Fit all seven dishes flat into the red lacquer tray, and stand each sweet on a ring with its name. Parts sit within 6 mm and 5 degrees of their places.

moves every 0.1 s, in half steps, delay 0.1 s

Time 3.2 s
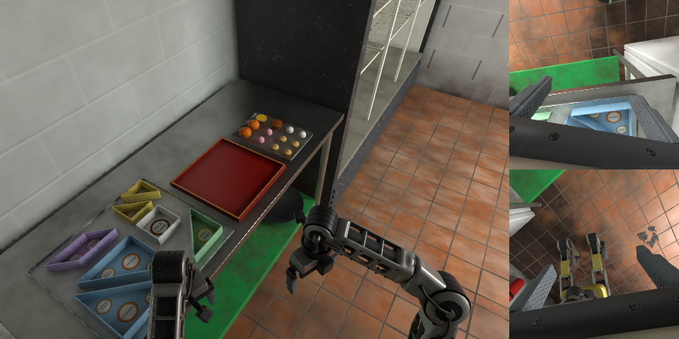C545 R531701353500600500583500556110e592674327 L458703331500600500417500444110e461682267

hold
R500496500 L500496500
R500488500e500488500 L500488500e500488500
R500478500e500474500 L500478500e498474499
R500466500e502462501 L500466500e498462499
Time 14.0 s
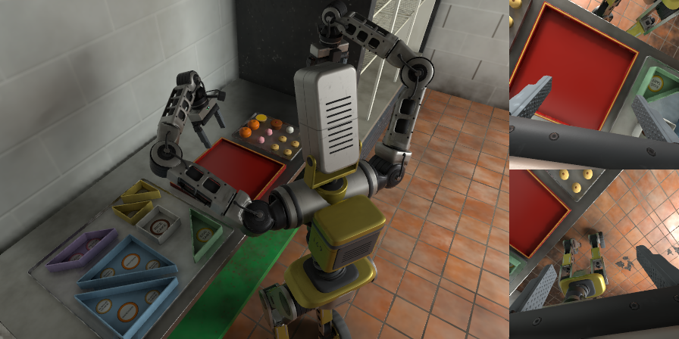C545 R556655505500600500591500541110e612628469 L462699484535593487470498404110e436666424

L462576439481432496500e451584424
L463570432478428499500e462574412
L465564428479426502500e472568404
L466560424479424505500e482560401
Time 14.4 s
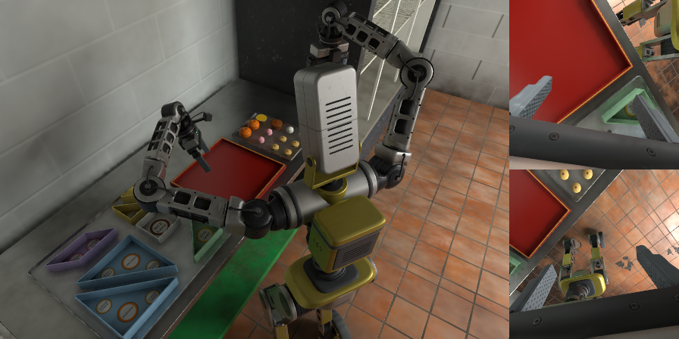C545 R556655505500600500591500541110e612628469 L455715470542591493521484404110e425683407

L467554422480424508500e493546397
L469546419479426512500e503530396
Re496506499 L474538420481428513500e512518400
L475530421481430516500
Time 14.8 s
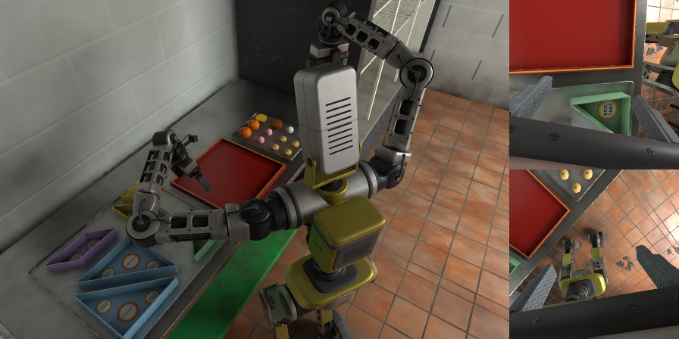C545 R556655505500600500591500541110e612629469 L448726453536593502569475432110e423694385

L477524425483432517500
L482520428484438518500e527490421
Re504494501 L486516434486444520500e528478429
L487510439486450520500e529474442
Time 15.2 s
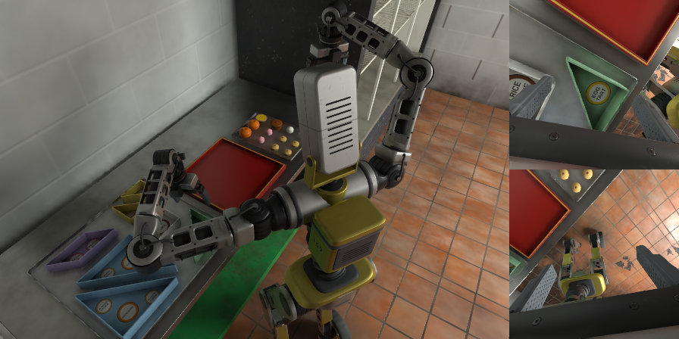C545 R556655505500600500591500541110e612628469 L443731438522597506595480475110e428694366

L489508443486454520500e528472451
L492502453490460517500e526472457
L495502462494470515500e523476467
L498500469495476514500e519482477
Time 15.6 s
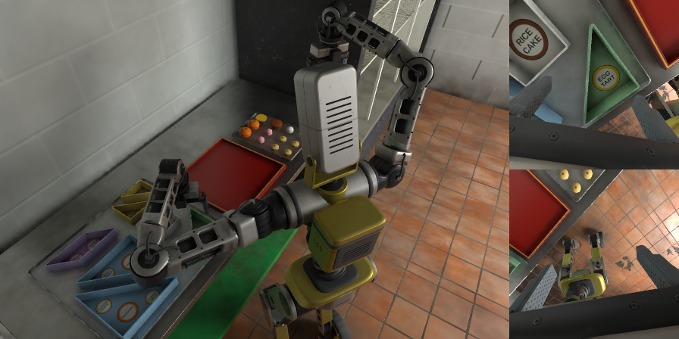C545 R556655505500600500591500541110e612628469 L441732426505600502599495510110e435687353

L499500477496482509500e514484483
L498500486497490505500
L499500494498496503500
hold
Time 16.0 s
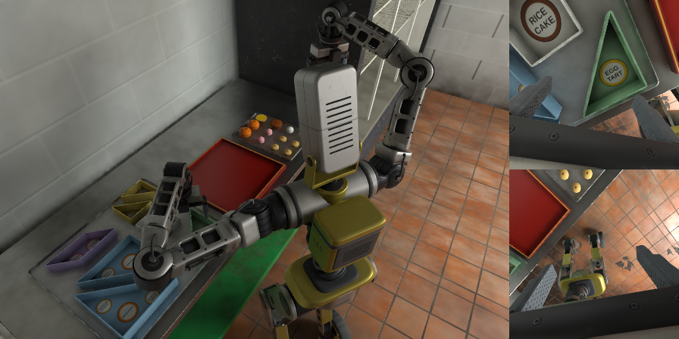C545 R556655505500600500591500541110e612628469 L441732422500600500598500519110e437684351

L500500500
hold
L500500500500500500460
L500508500500500500460
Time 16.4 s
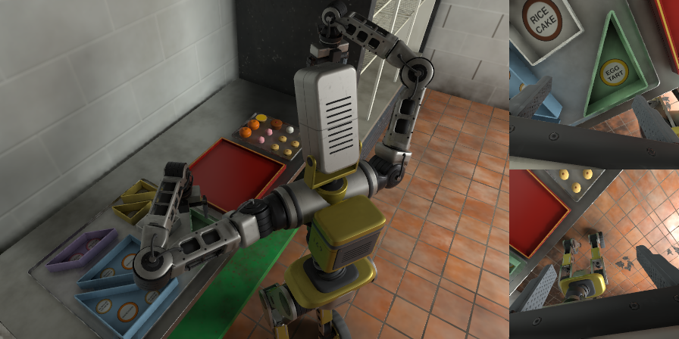C545 R556655505500600500591500541110e612628469 L441732422500600500598500519107e437684351

L500518500500500500460
L500532500500500500460
L500544500500500500470
L501548498
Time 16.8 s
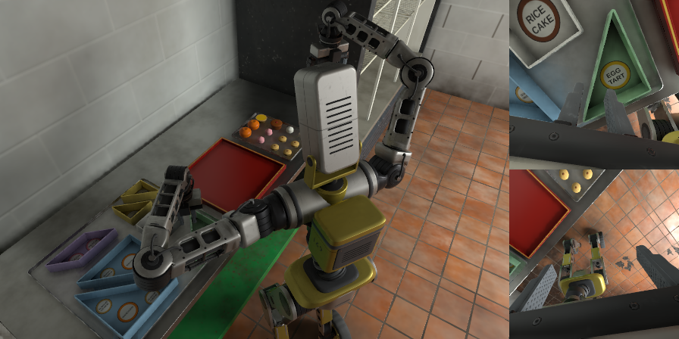C545 R556655505500600500591500541110e612628469 L441739422500600500598500519022e437684350

L501544498
L502534501
L502522501
L500510500
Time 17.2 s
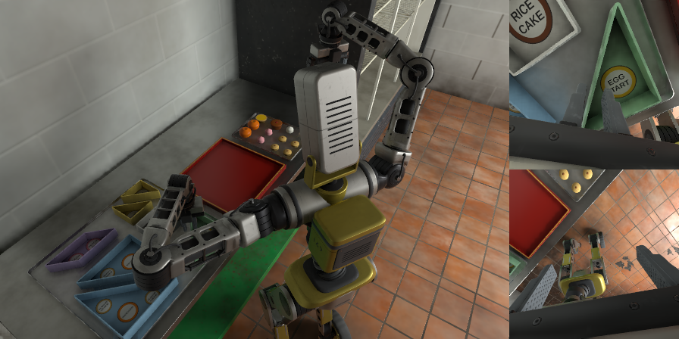C545 R556655505500600500591500541110e612628469 L441746422500600500598500519022e437683351

hold
L500500500
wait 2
L500508500
L500518500
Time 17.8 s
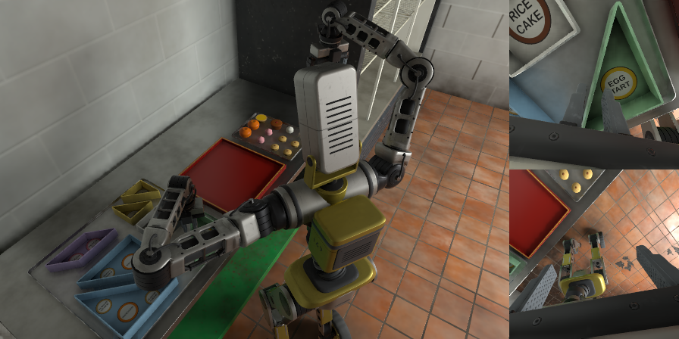C545 R556655505500600500591500541110e612628469 L441747422500600500598500519022e437683351

L500526500
L499528502
L499526502
L500520500
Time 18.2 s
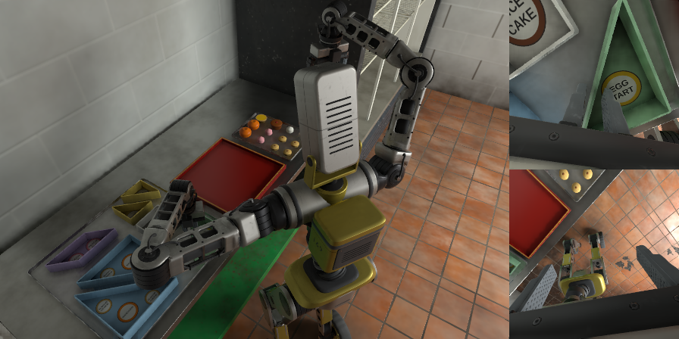C545 R556655505500600500591500541110e612628469 L441752423500600500598500519022e436683352

L500512500
hold
L500500500
L500498500500500500478
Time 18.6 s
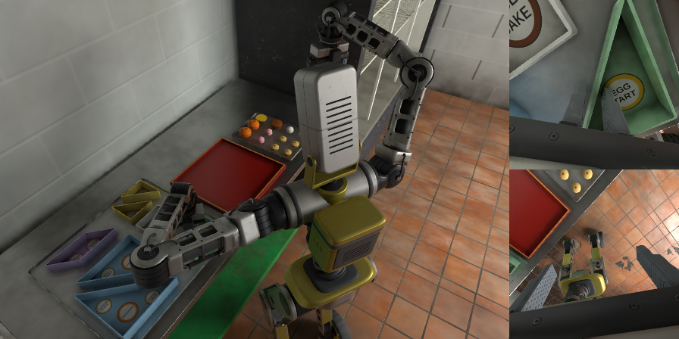C545 R556655505500600500591500541110e612628469 L441754423500600500598500519022e436684352

hold
L500500500
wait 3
L500494500
L500484500
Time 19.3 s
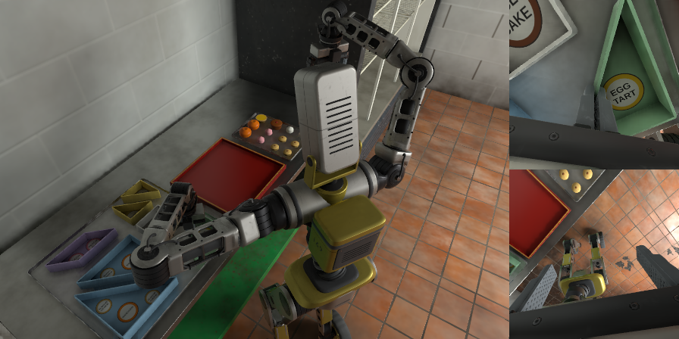C545 R556655505500600500591500541110e612628469 L441754423500600500598500519003e436684352

L500462500
L502442501
L501432506500498500500
L504434515500494500500
